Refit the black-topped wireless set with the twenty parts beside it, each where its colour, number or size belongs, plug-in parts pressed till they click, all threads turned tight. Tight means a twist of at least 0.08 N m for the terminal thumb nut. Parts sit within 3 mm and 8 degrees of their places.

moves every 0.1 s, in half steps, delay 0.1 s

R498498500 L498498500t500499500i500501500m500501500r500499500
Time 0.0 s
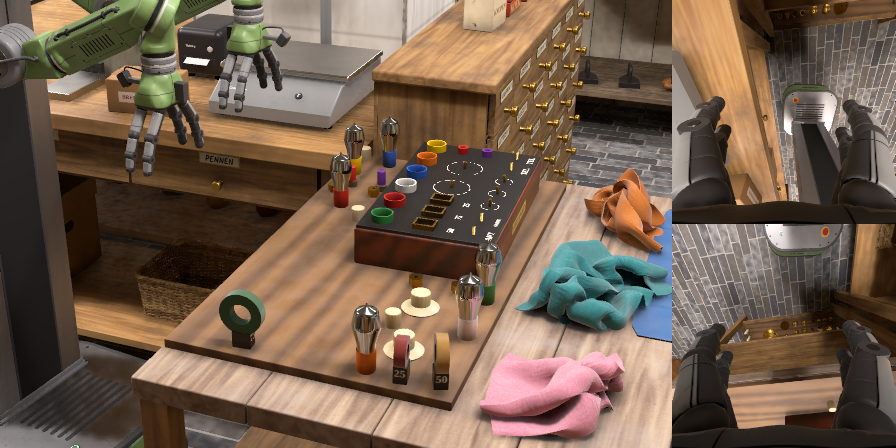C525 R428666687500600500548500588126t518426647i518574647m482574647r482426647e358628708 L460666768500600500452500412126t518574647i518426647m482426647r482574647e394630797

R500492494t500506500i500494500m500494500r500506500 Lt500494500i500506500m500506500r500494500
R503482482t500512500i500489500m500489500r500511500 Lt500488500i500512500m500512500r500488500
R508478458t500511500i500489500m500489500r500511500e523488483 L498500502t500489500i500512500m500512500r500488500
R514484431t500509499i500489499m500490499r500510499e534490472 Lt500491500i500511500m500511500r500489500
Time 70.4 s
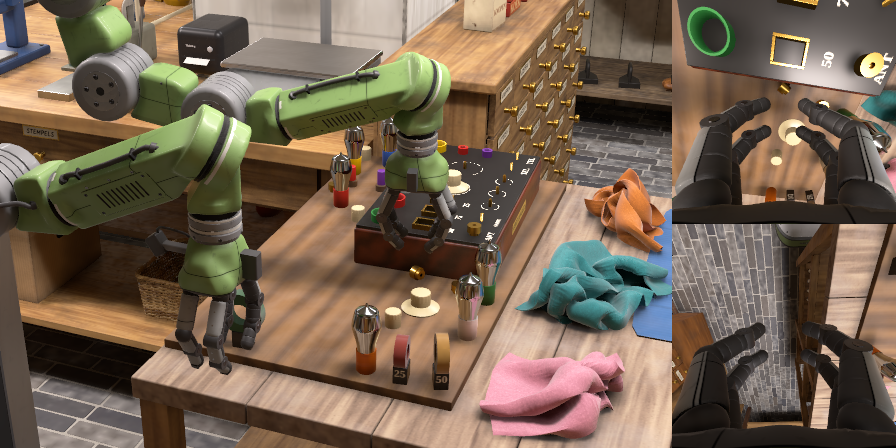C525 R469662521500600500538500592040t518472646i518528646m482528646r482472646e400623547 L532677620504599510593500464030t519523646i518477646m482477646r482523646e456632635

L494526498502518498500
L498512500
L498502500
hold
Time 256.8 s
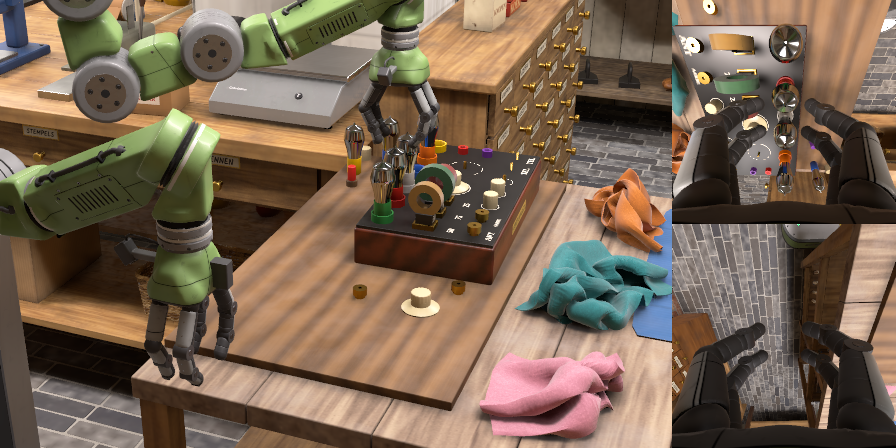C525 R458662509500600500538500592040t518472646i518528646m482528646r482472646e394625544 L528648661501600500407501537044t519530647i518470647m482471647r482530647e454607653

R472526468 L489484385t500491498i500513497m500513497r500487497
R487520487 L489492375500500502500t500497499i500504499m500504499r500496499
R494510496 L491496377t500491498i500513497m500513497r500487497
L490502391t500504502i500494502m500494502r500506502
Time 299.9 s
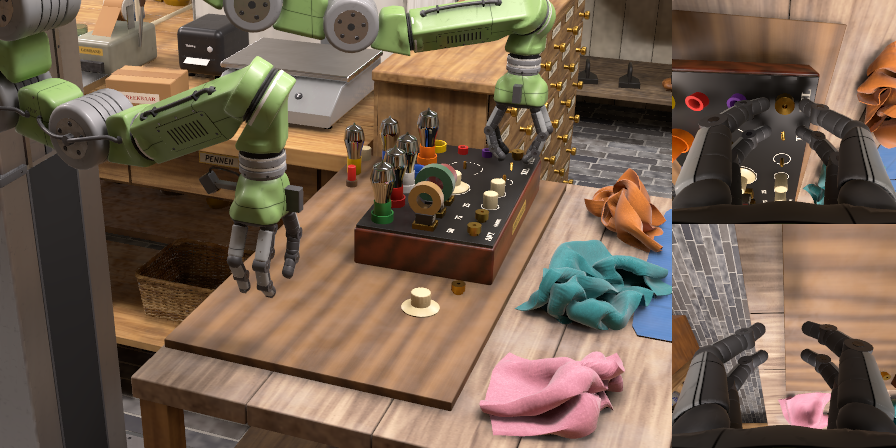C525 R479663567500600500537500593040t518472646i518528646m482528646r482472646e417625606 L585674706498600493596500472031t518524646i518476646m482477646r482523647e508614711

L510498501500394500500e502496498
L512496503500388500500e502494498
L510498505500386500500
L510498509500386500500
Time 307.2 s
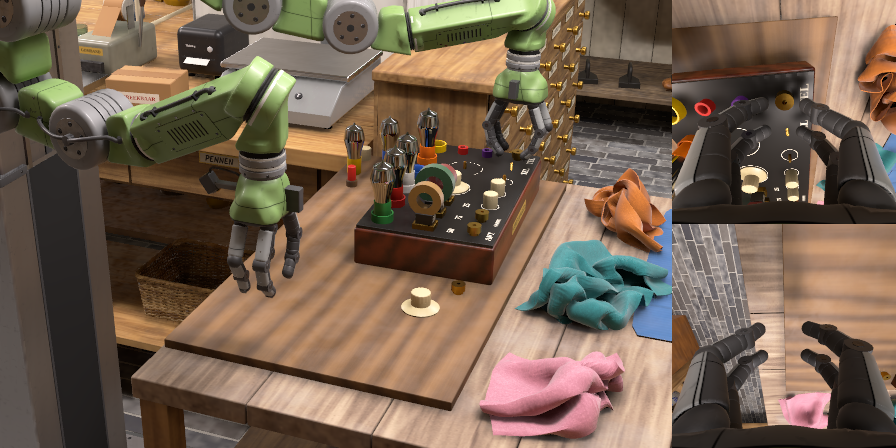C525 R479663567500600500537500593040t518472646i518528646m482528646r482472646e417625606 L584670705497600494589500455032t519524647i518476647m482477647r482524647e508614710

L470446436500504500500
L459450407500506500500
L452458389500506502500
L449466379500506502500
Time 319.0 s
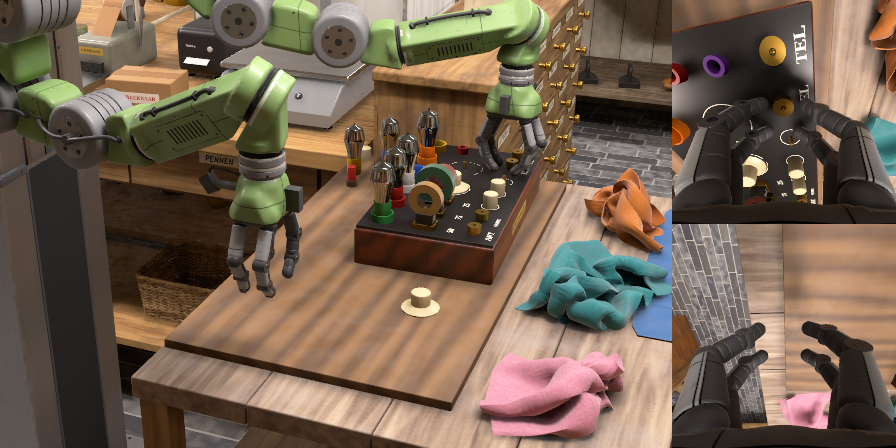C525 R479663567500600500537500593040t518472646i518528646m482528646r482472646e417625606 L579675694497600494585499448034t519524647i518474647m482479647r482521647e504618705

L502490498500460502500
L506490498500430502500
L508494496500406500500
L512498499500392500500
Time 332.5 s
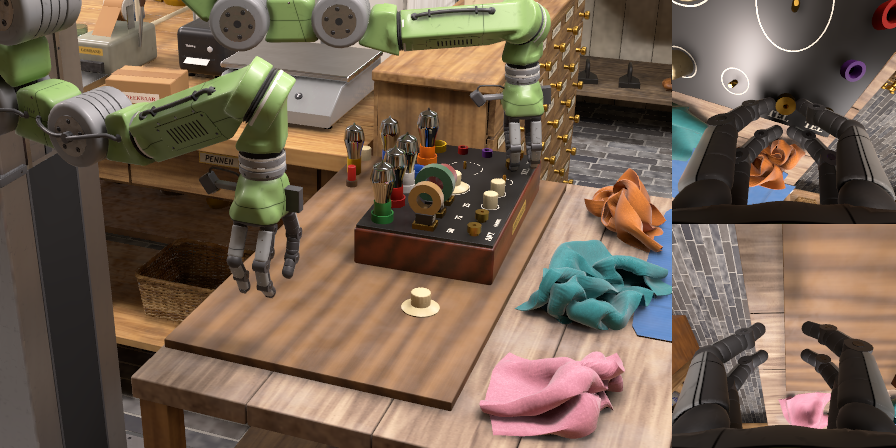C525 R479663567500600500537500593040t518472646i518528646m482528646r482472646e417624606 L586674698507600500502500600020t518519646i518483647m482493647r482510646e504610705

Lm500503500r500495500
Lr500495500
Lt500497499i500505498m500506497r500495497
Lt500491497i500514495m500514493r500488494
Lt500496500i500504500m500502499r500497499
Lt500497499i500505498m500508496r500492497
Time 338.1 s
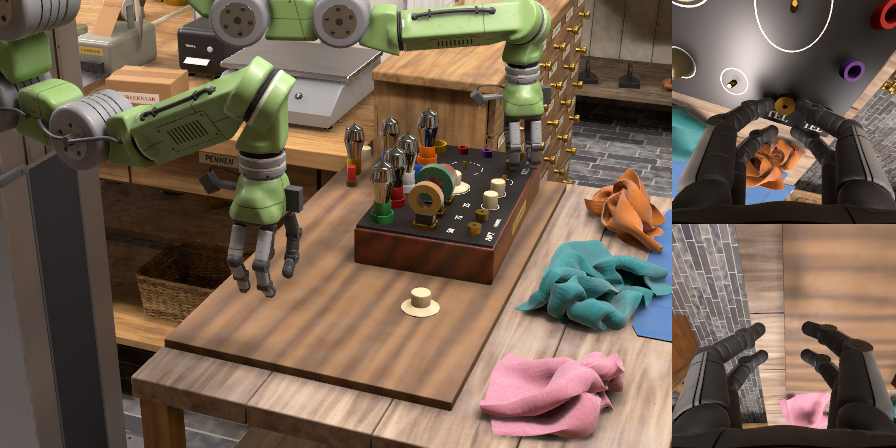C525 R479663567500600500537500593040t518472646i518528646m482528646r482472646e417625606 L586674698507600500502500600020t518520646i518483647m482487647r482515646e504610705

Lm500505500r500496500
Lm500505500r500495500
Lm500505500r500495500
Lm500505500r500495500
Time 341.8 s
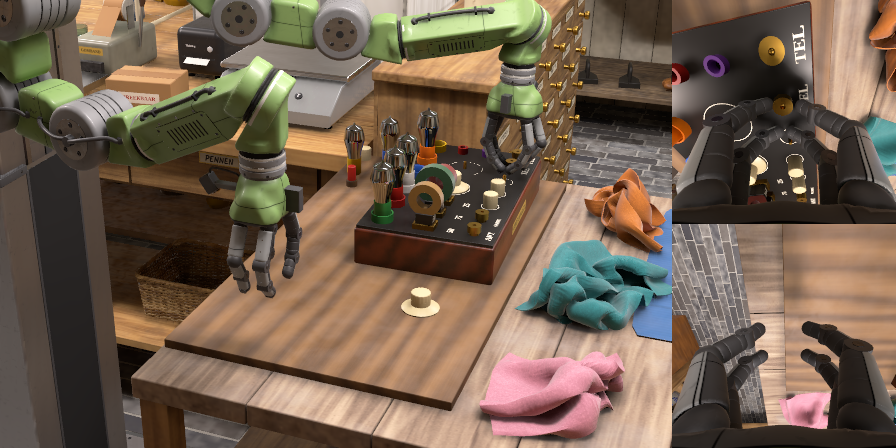C525 R479663567500600500537500593040t518472646i518528646m482528646r482472646e417625606 L579675694496600494585500447026t518521646i518479646m482491646r482512646e504615705

Lt501499500i500499500
L498496500500486500500t501498500i500502500r500503500
L502494498500460500500t500499500
L506494496500430500500i500502500
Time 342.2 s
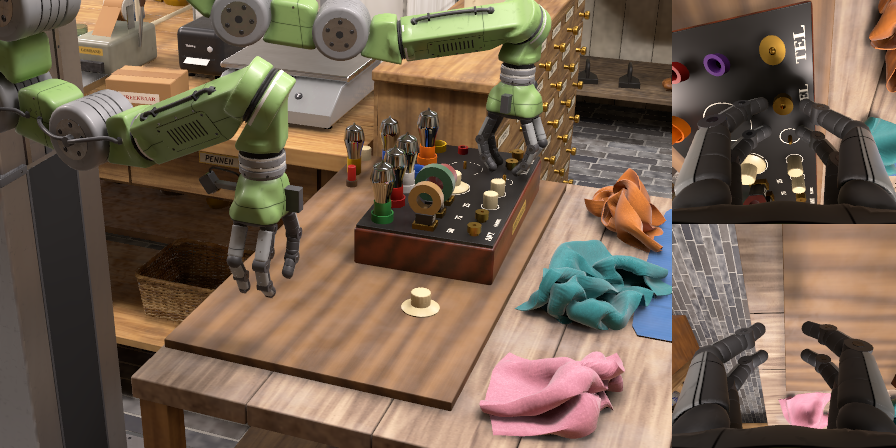C525 R479663567500600500537500593040t518472646i518528646m482528646r482472646e417625606 L579674694496600494587500450033t519524646i518475647m482477647r482523647e504615705

L510494497500406500500
L512496501500392500500e502496500
L512496503500388500500e504498500
L512498507500386500500
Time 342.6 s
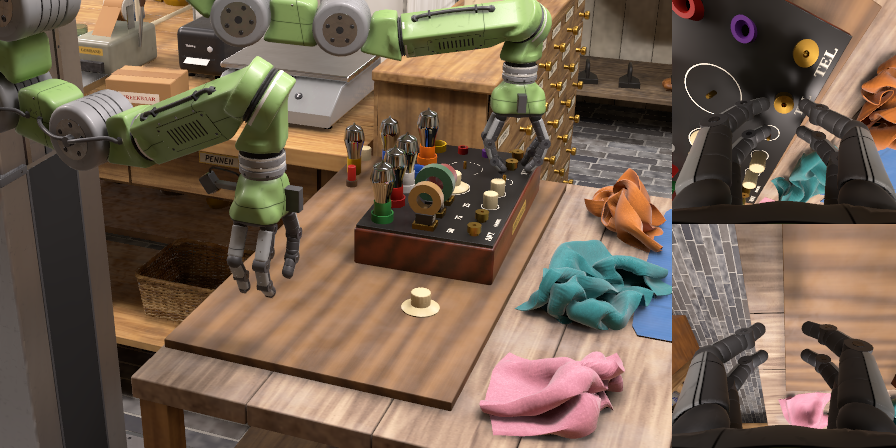C525 R479663567500600500537500593040t518472646i518528646m482528646r482472646e417625606 L582674694501600493598500519031t518523646i518476647m482477647r482524647e504614705

L512498507500386498500
L509500511500386500500
L505498512500388500500
L503500514500398500500
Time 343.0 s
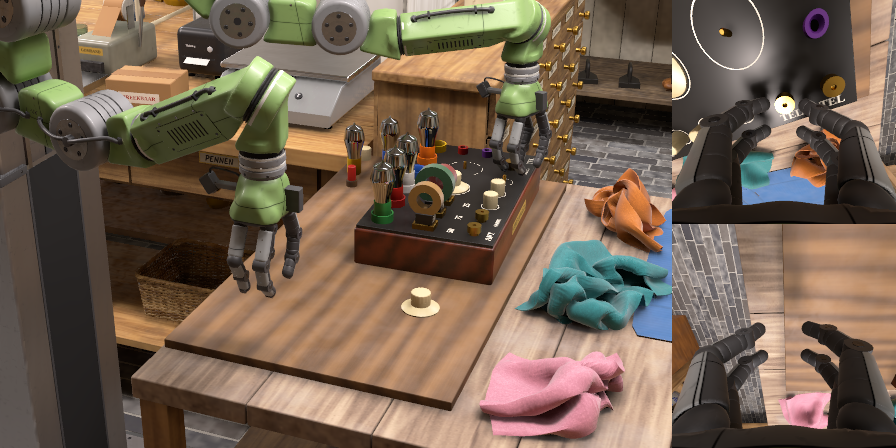C525 R479663567500600500537500593040t518472646i518528646m482528646r482472646e417625606 L585674695506600496553501585031t518523646i518476647m482477647r482524647e504611705

L499502512500414500500
L500500508500440500500t500495500i500505500m500506500r500495500
L498498504500472500500
Lt500495500i500505500m500506500r500495500
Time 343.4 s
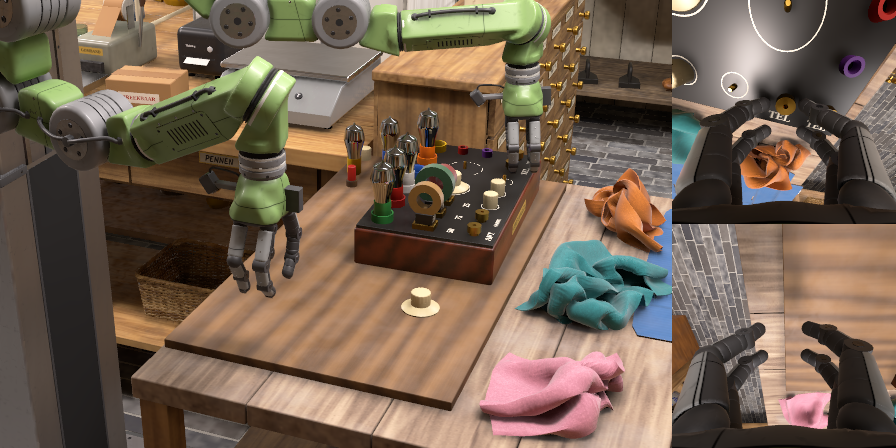C525 R479663567500600500537500593040t518472646i518528646m482528646r482472646e417625606 L586674698507600500503500600026t518521646i518478647m482479647r482522647e504610705

Lt500495500i500505500m500506499r500495500
Lt501500500i500505500m500506500r500495500
Lt500501500i500505500m500506500r500495500
Li500501500m500505500r500495500
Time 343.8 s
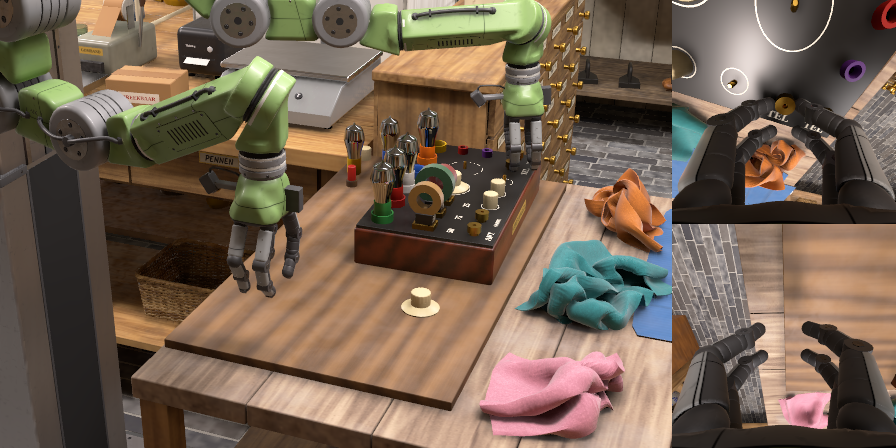C525 R479663567500600500537500593040t518472646i518528646m482528646r482472646e417625606 L586674698507600499502500600020t518519647i518483647m482486647r482516647e504610705

Lm500506500r500495500
Lm500506500r500495500
Lm500506500r500495500
Lr500495500
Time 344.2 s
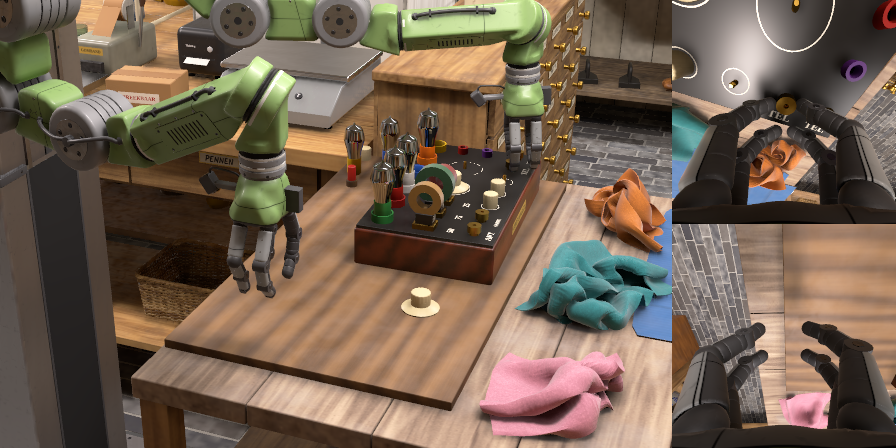C525 R479663567500600500537500593040t518472646i518528646m482528646r482472646e417625606 L586674698507600499502500600021t518520647i518483647m482492647r482510647e504610705

Lr500495500
Lt500495498i500507497m500506497r500495497
Lt500490496i500515494m500514492r500488493
Lt500485494i500522490m500521488r500481489
Lt500485494i500522490m500521488r500480489
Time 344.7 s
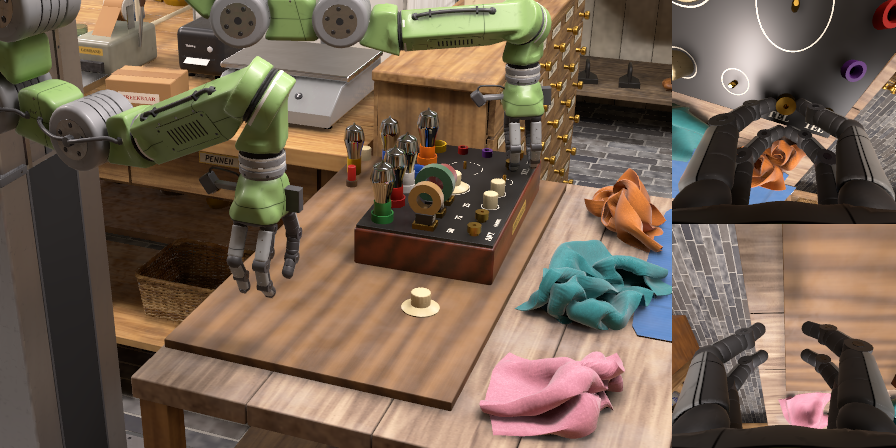C525 R479663567500600500537500593040t518472646i518528646m482528646r482472646e417625606 L586674698507600499502500600017t518518646i518485646m482496646r482507646e504610705

L496498500500514500500
L494498496500540500500i500521491
L492498492500570498500r500481490
L493498488500594498500
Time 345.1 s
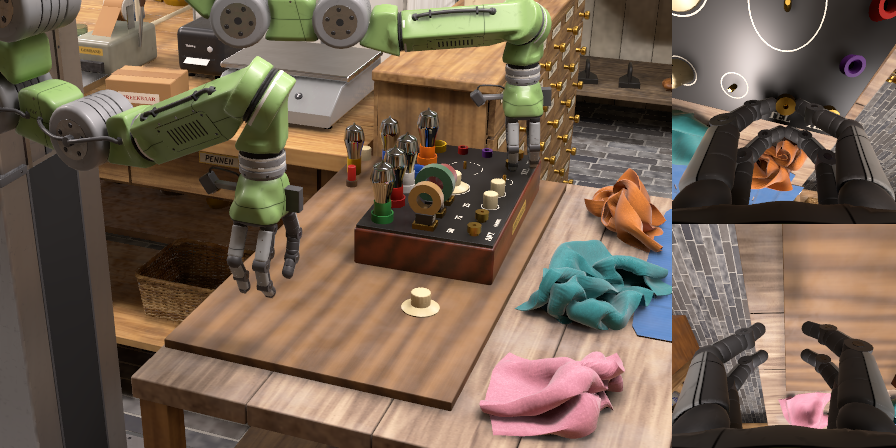C525 R479663567500600500537500593040t518472646i518528646m482528646r482472646e417625606 L586675697507600498521501598015t518517646i518486646m482496646r482507646e504611705

L489498487502608500500
L487498489502612500500t500488496i500519492m500518491r500483492
L484498491500614500500t500487495i500521490m500520489r500481490
L484498493500614500500
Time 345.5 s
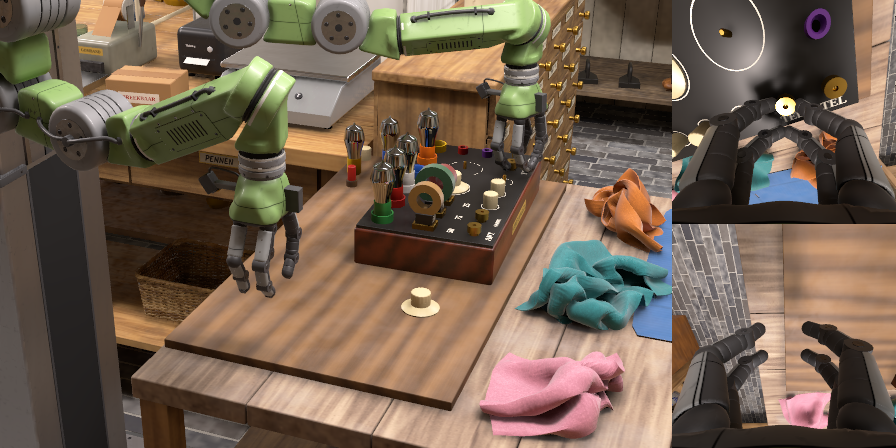C525 R479663567500600500537500593040t518472646i518528646m482528646r482472646e417625606 L584675694504600495576500565015t518517646i518485646m482496646r482507646e504613705

L482498497500614500500
L482498499500612500500
L484498501500604500500
L488498503500588500500
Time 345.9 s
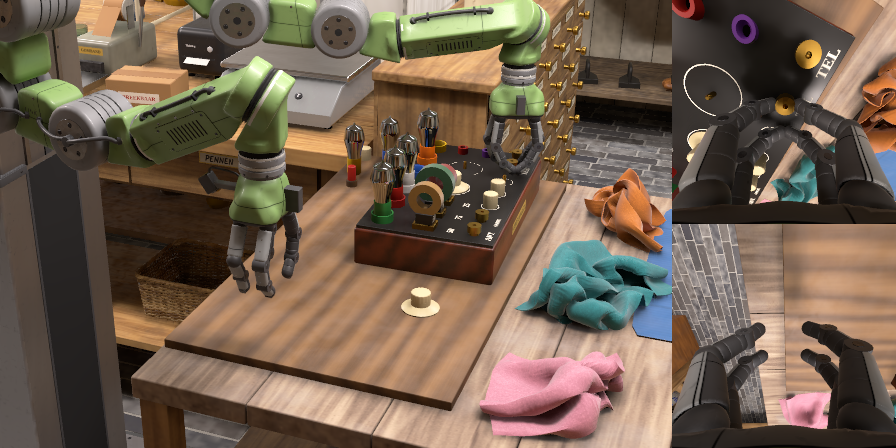C525 R479663567500600500537500593040t518472646i518528646m482528646r482472646e417625606 L580675694498600494598500481015t518517646i518485646m482496646r482507646e504615705

L492498504498560500500
L496498502498528500500
hold
hold
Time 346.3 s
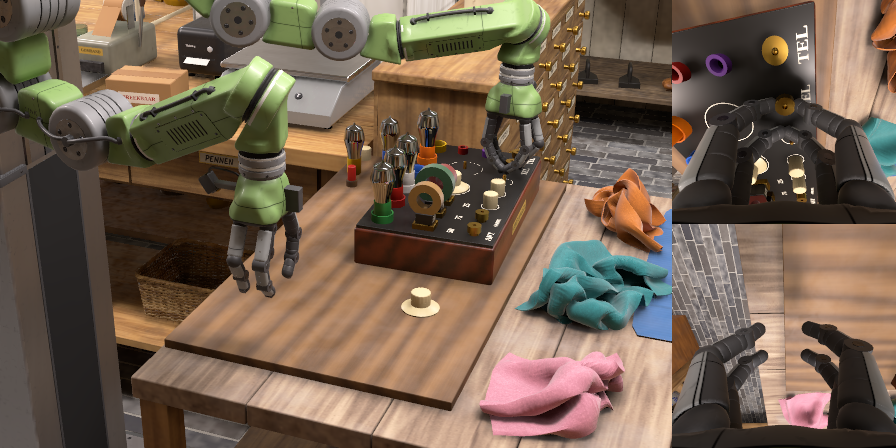C525 R479663567500600500537500593040t518472646i518528646m482528646r482472646e417625606 L579675694496600494585500447015t518516646i518485646m482496646r482507646e504615705

L500498498t500491496i500517493m500515492r500485493
Lt500497499i500506498m500505498r500495498
Lt500501500i500499500m500499500r500501500
Lt500502500m500499500r500501500
Lt500502500i500499500m500498500r500502500
Lt500503500
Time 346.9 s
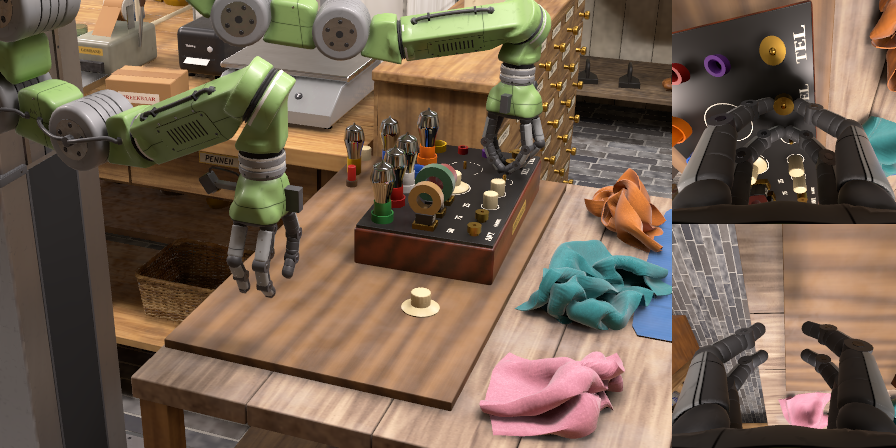C525 R479663567500600500537500593040t518472646i518528646m482528646r482472646e417625606 L579675694496600494585500447019t518517646i518482647m482494646r482509646e505615705

Lt500506501i500496500m500493500r500507500
Lt500507500i500493499m500485500r500513500
Lt500504500i500493499m500484500
Lt500501500i500497500r500509500
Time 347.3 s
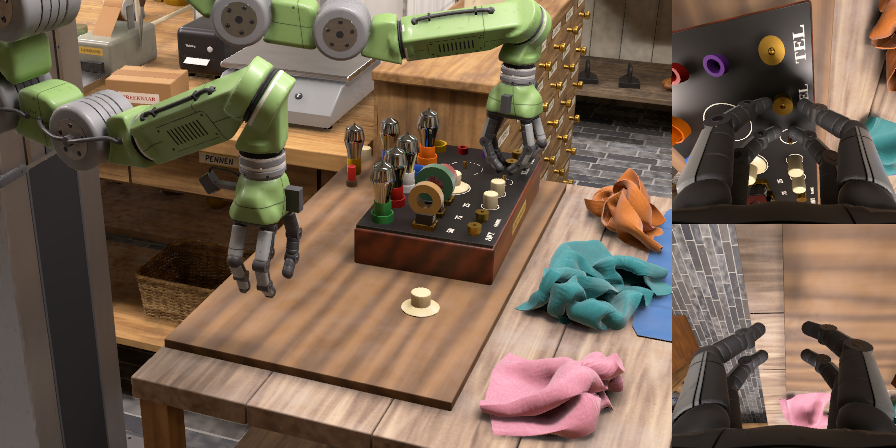C525 R479663567500600500537500593040t518472646i518528646m482528646r482472646e417625606 L579675694496600494585500448031t518524646i518477646m482485646r482517646e505615705

L496496500500496500500t500499500i500501500
L500494498500474500500
L504492498500446500500
L508494498500416498500
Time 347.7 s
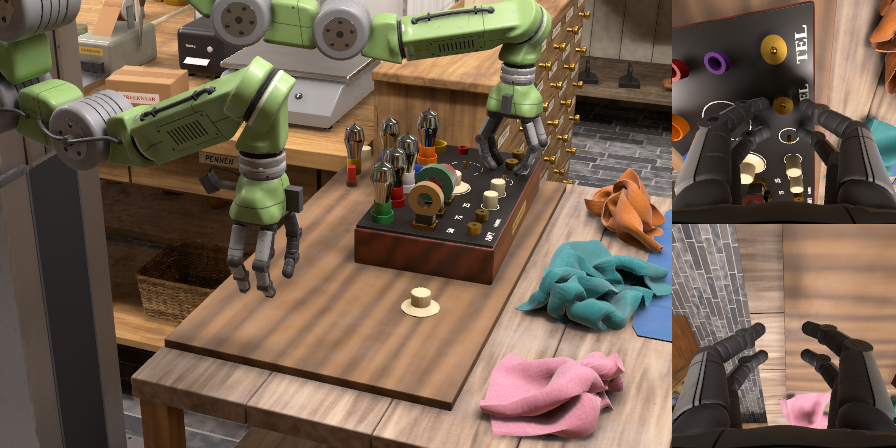C525 R479663567500600500537500593040t518472646i518528646m482528646r482472646e417625606 L579674694496600493589500454032t518524646i518476646m482477646r482523646e505615705

L510496499500398500500
L512498501500390500500
L514498503500388500500e504492498
L512498507500386500500
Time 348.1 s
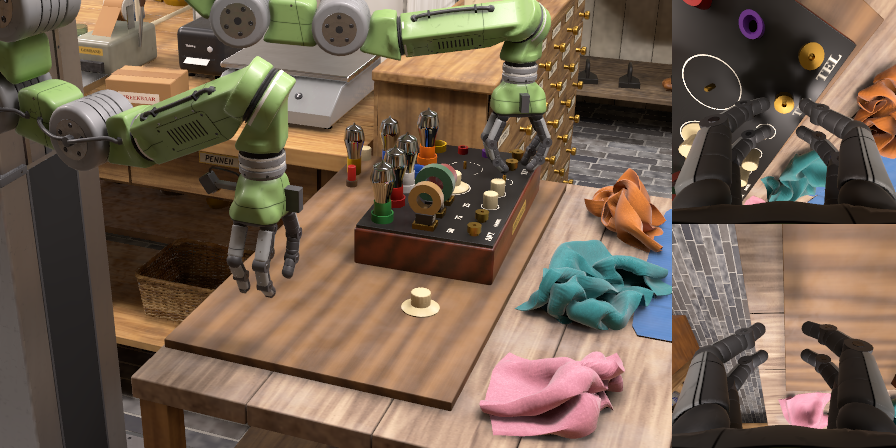C525 R479663567500600500537500593040t518472646i518528646m482528646r482472646e417625606 L583674694502600493596500529031t518524646i518476646m482477646r482523646e504613705

L510498509500386500500
L507498512500386500500
L505500514500390500500
L501500512500406500500
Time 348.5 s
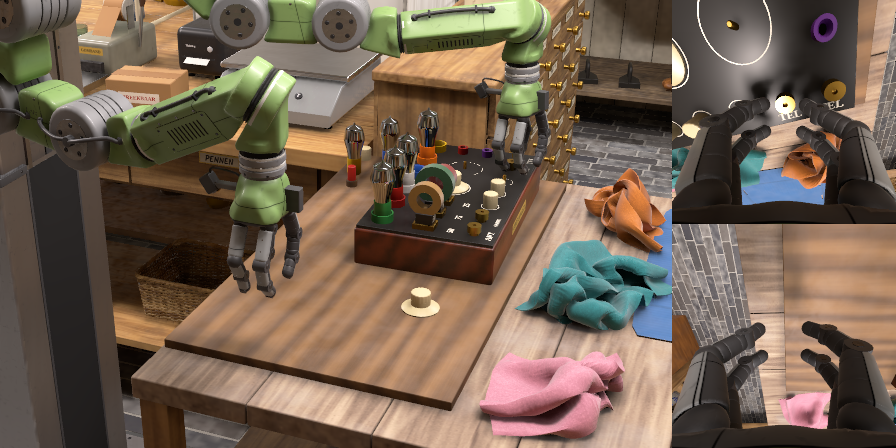C525 R479663567500600500537500593040t518472646i518528646m482528646r482472646e417625606 L585674696506600497545500589031t518524646i518476646m482477646r482523646e504610705

L499500510500426500500t500498500i500502500m500502500r500498500
L498500506500456500500t500496500i500504500m500504500r500496500
Li500504500m500504500
Lt500496500i500504500m500504500r500496500
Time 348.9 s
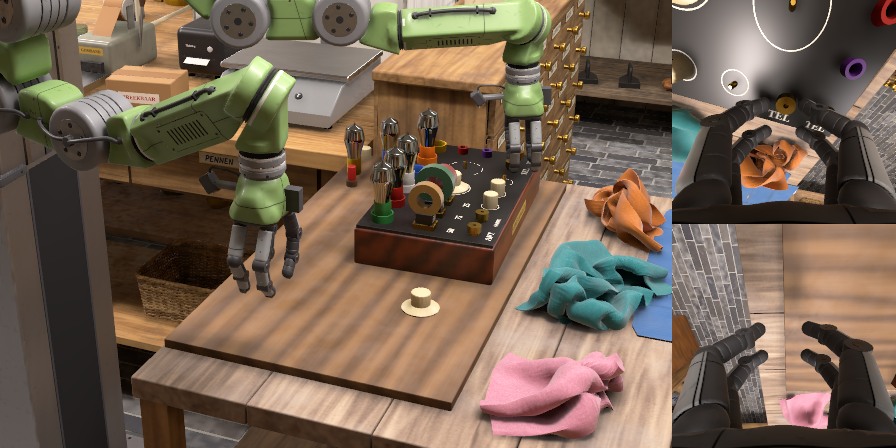C525 R479663567500600500537500593040t518472646i518528646m482528646r482472646e417625606 L586674698507600500502500600026t518521646i518479646m482479646r482521646e504609705

Lt500496500i500504500m500504500r500496500
Li500504500m500504500r500496500
Lt500501500i500504500m500504500r500496500
Lt500502500i500504500m500504500r500496500
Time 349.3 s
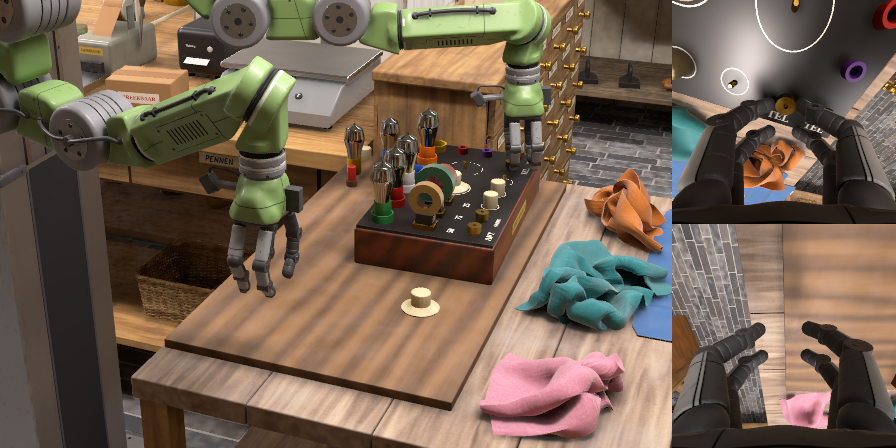C525 R479663567500600500537500593040t518472646i518528646m482528646r482472646e417625606 L586674698507600500502500600019t518518646i518483646m482483646r482517646e504609705

Li500501500m500504500r500496500
Li500499500m500505500r500496500
Lm500505500r500496500
Lm500505500r500496500
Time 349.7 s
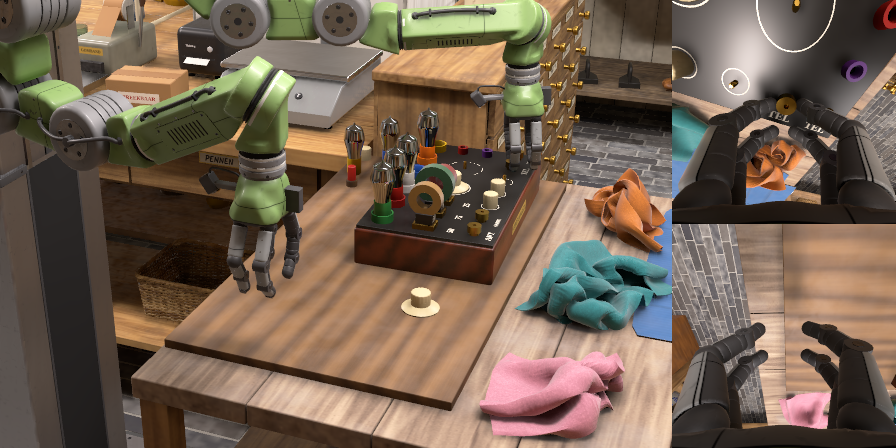C525 R479663567500600500537500593040t518472646i518528646m482528646r482472646e417625606 L586674698507600500502500600020t518520646i518484647m482488646r482512646e504609705

Lm500505500r500496500
Lm500505500r500496500
Lm500504500r500496500
Lm500503500r500496500
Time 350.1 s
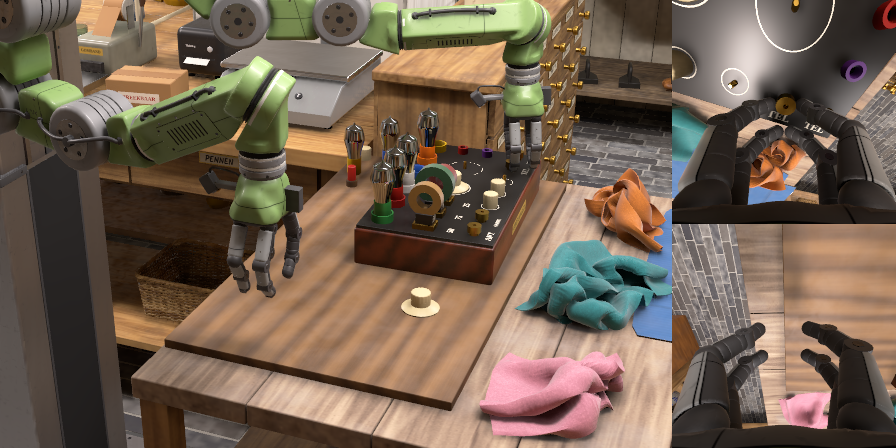C525 R479663567500600500537500593040t518472646i518528646m482528646r482472646e417625606 L586674698507600500502500600021t518520646i518483647m482494647r482508647e504609705

Lt500495498i500508497m500508496r500493496
Lt500498500i500502500m500502499r500497499
Lr500497500
Lt500496499i500506498m500509496r500492497
Lt500490497i500515494m500517492r500484492
Lt500486494i500521490m500523487r500478487
L496498500500504500500m500522488r500479489
L496498496500526500500t500487495i500520491m500523488r500478489
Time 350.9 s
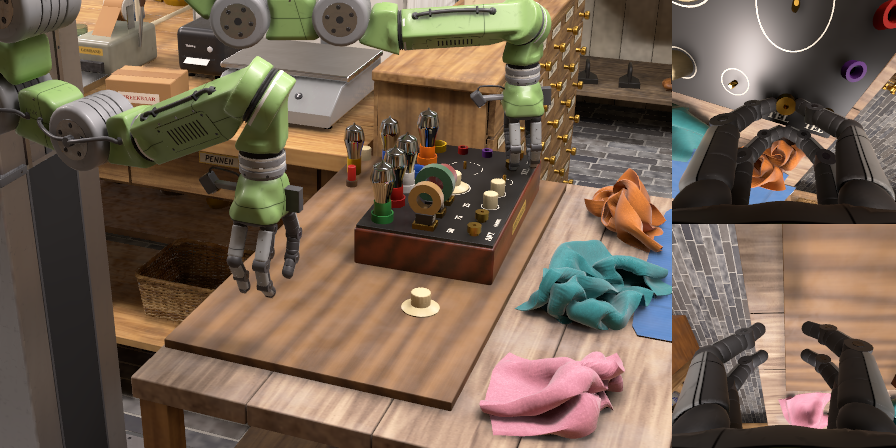C525 R479663567500600500537500593040t518472646i518528646m482528646r482472646e417625606 L586675698507600500503500600015t519517646i518486646m482495646r482506646e504609705

L494498492500554498500
L493498490500584498500m500522488
L491498487500604500500t500487495r500478488
L489498487500612500500
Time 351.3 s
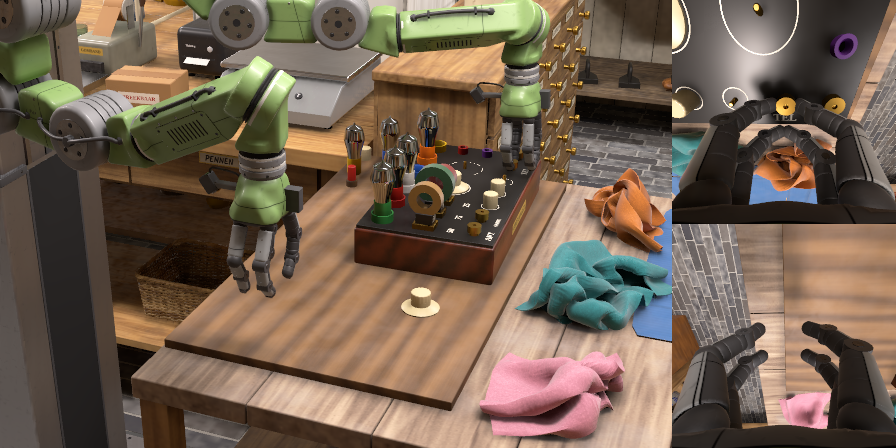C525 R479663567500600500537500593040t518472646i518528646m482528646r482472646e417625606 L585675695506600496554500584015t519517646i518486646m482496647r482506647e504611705

L487498489500612500500
L484498493500612500500
L482498495500614500500
L482498497500614498500
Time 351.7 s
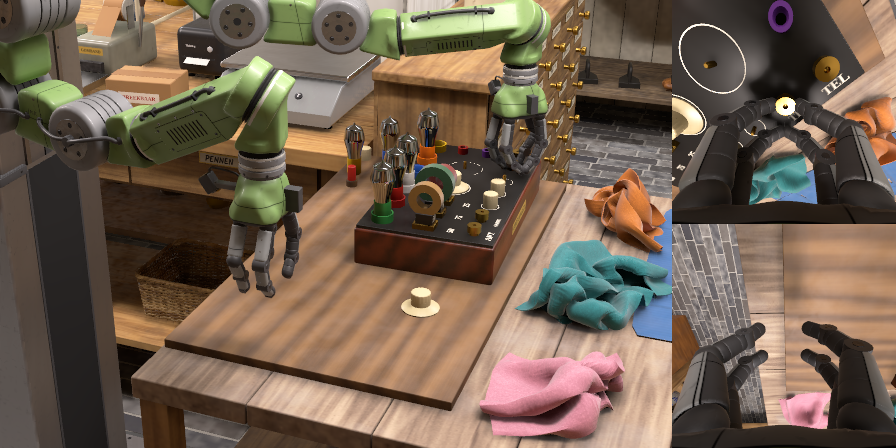C525 R479663567500600500537500593040t518472646i518528646m482528646r482472646e417625606 L582675693501600493598500520015t519517646i518486646m482496647r482506647e504613705

L484498501500612500500
L486498503500596500500
L490498503500574500500
L494498502500542500500
